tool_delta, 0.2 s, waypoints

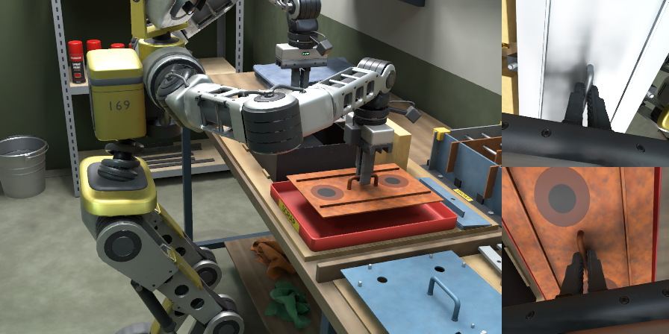R 237 509 1047, 0 100 0, 30 0 -95, 8. L 123 429 1315, 0 100 -1, -95 0 -30, 8. Base. Camera 601, 1 43 91, 100 -2 0

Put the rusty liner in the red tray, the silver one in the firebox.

R499499495500500500492 L500501496500500500493 B500500500
